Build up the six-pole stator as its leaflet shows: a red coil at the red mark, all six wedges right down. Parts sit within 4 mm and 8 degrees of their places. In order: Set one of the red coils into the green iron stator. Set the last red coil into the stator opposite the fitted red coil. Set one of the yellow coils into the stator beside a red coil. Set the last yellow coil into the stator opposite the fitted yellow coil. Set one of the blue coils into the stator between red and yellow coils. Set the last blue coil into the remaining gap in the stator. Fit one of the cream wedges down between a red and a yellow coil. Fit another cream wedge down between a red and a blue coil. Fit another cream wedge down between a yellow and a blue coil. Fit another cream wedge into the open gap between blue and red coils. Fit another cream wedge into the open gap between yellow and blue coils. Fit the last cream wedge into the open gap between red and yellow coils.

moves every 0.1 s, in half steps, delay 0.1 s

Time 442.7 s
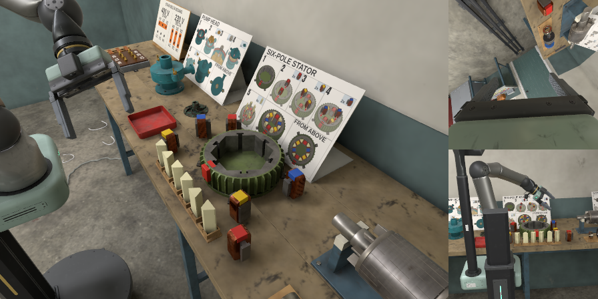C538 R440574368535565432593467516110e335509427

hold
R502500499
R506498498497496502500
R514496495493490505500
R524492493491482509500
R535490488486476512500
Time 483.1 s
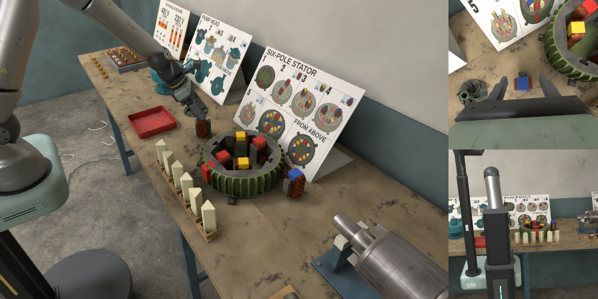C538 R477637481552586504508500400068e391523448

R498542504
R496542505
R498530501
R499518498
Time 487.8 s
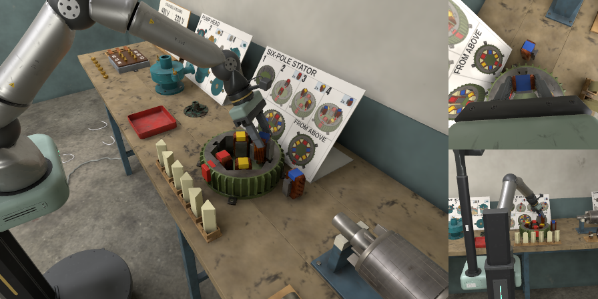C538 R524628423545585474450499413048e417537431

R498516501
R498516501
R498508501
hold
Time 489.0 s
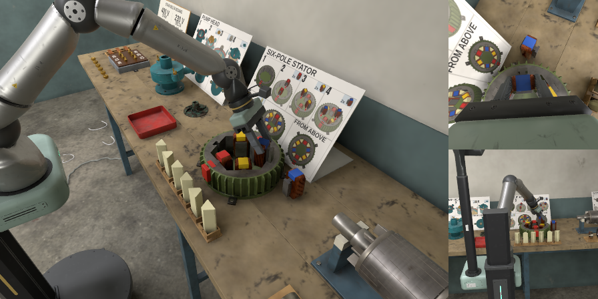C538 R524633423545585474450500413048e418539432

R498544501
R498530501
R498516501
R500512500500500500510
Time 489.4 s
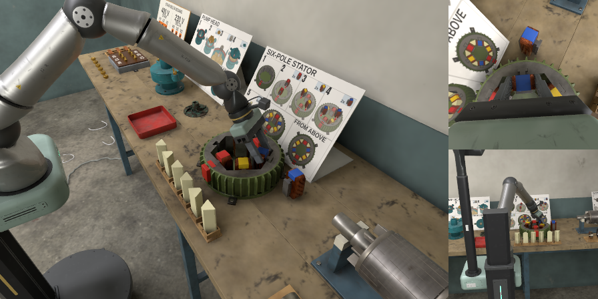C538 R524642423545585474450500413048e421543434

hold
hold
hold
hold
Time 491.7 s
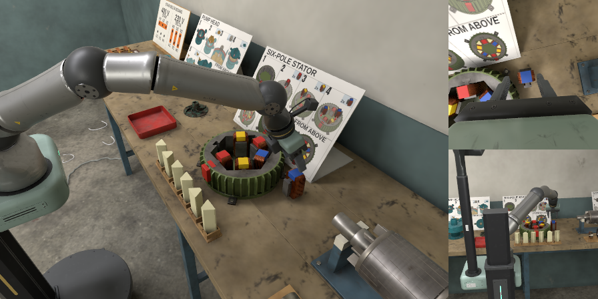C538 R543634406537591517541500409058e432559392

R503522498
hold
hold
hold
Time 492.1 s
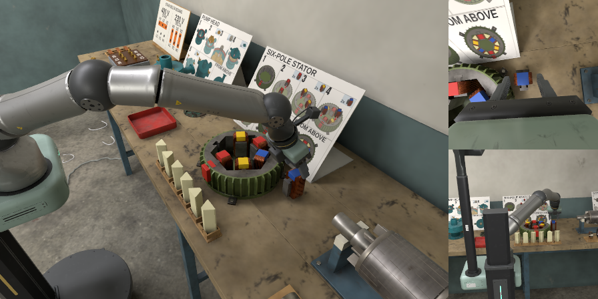C538 R544637405537591520547500412058e434565389

R501524502
R500546503500500497500
R500548503
R500534500
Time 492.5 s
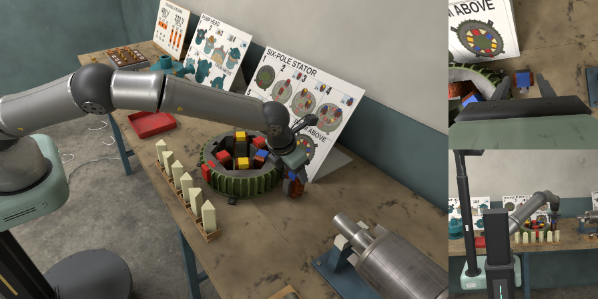C538 R544644406538590520547500411058e435566389

R500520500
R500510500
hold
R500500500500500500460
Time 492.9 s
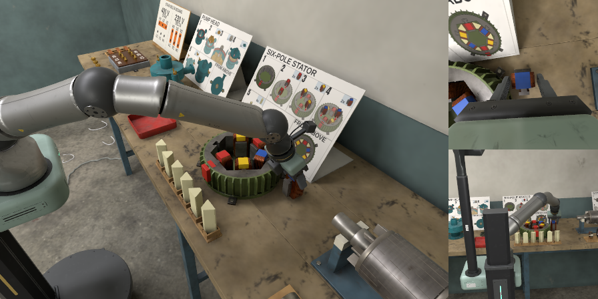C538 R544648406538590520546500411058e435568389

R500500500500500500460
R500500500500500500460
R500500500500500500490
R500500500500500500490
R500500500500500500490
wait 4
R500464500500506500500e493482500
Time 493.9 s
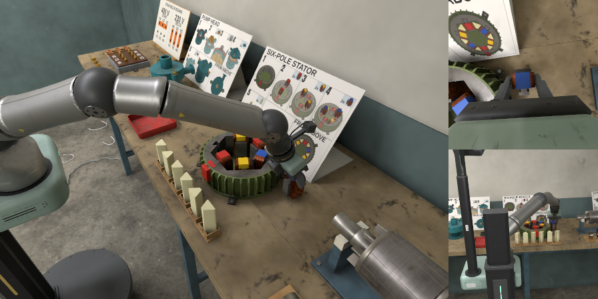C538 R544648406538590520547500411048e435568389

R500426500500512500500e486462508
R500392500499522498500e481446518
R494386502500530500500e475436527
R476398514502534499500
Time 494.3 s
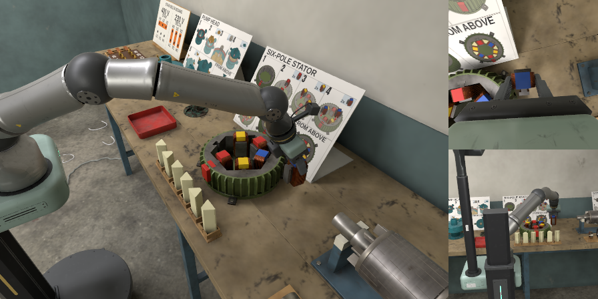C538 R544632406539591514535500406048e433562391

R457414530500534497500
R439446545499534498500
R429474552500536500500
R425488553500536500500
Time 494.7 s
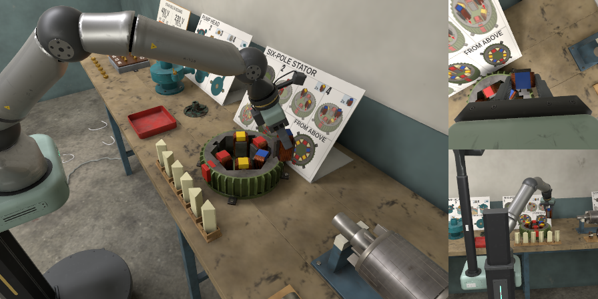C538 R533618413542590503509500400048e423543399

R425490553500534500500
R423494554500534500500
R420494556500536500500
R418496557500536500500
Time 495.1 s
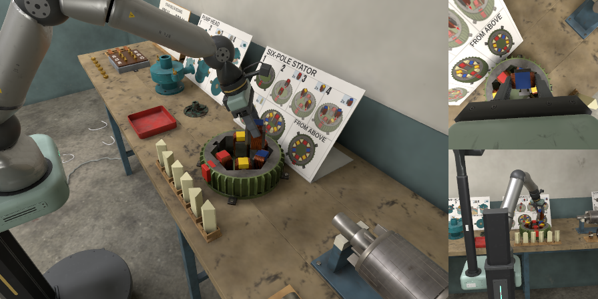C538 R518617423542590493485500401048e411529413

R418498557500534500500
R420512556500532500500
R431528551500528500500
R459538531500520500500
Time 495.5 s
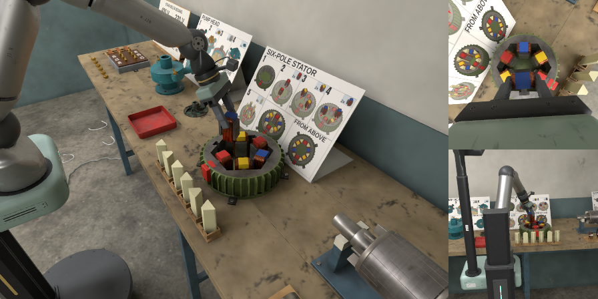C538 R498620437539590482457500410048e400523426

R484538511500510500500
R496524501
hold
hold
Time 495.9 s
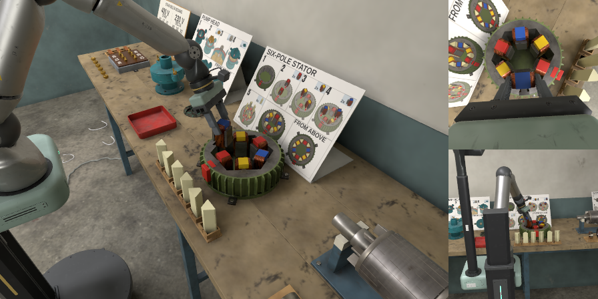C538 R495627440537591479451500413048e400524432

hold
hold
R498494501499500498500
hold
R498494501
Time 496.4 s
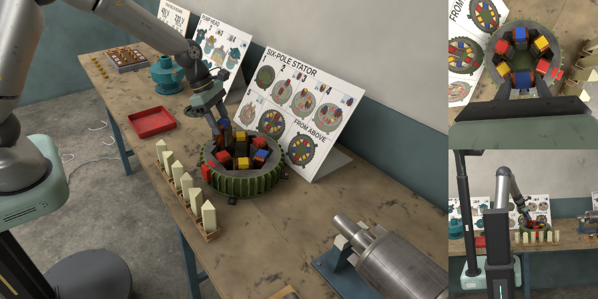C538 R494627440537590479451500413048e400524432

R500494500
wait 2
R498504501e505502494
R498512501e509504496
R497516500e508506504
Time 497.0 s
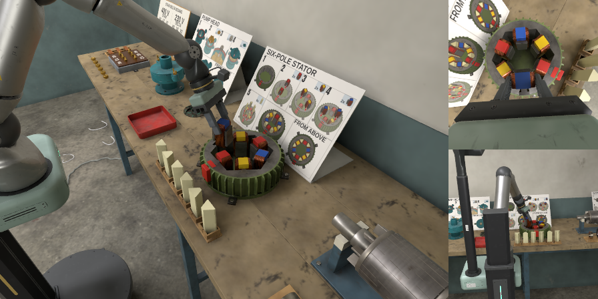C538 R495627440537590479451500413048e401524431

R496516501
R498516501
R500514500
R500508500
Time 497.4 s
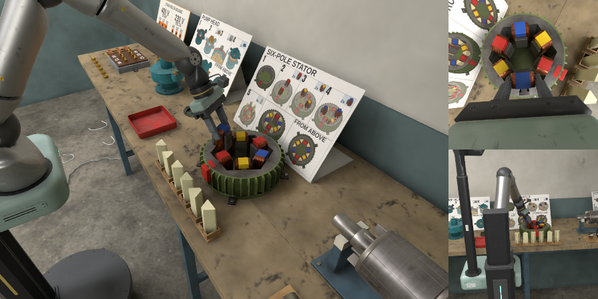C538 R494633440537590479451500413048e403526432

hold
R498494501
hold
R498498501
R500518500
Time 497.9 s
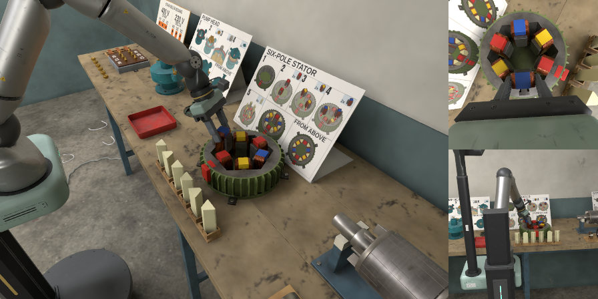C538 R494634440537590479451500413048e403526433

R500540500
R498542501
R498530501
R498518501
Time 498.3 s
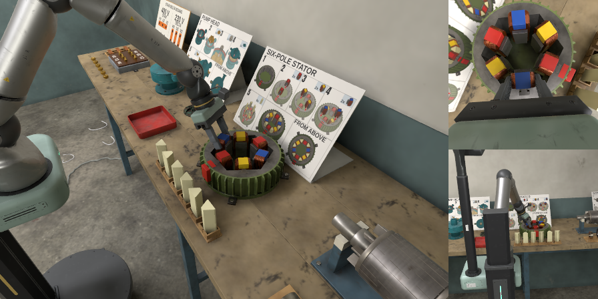C538 R494642440537590479451500413048e406529435

R500512500500500500510
hold
hold
hold
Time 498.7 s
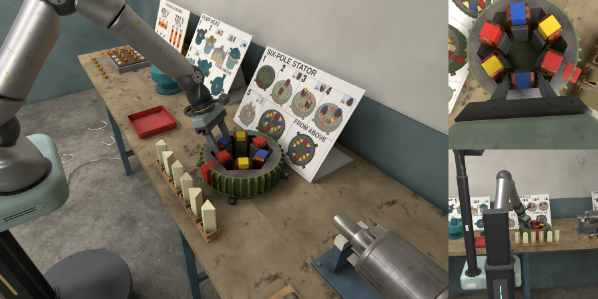C538 R495645440537590479451500413058e408531436

hold
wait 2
R500466500
R494430499500502500500
R470422489500514500500
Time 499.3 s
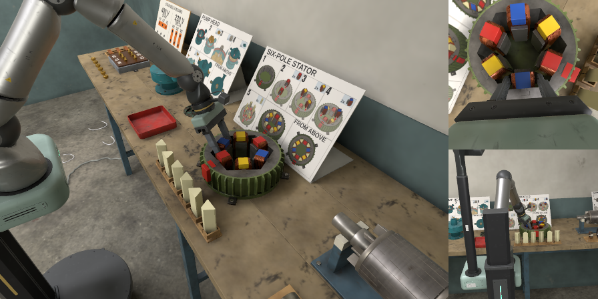C538 R494644440537590479451500413058e407529436

R445436477497526500489
R425460472496532498500
R411482467496534498500
R407496465495534496500
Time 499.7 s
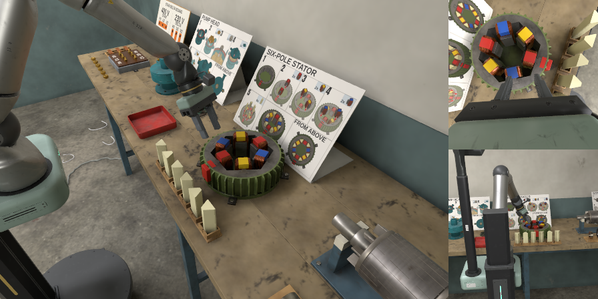C538 R483628436534590472437500422047e394521434

R407500465495536496500e451476496
R406504466492534496500e457480491
R411512467492530496500e462484495
R441524478496520498500
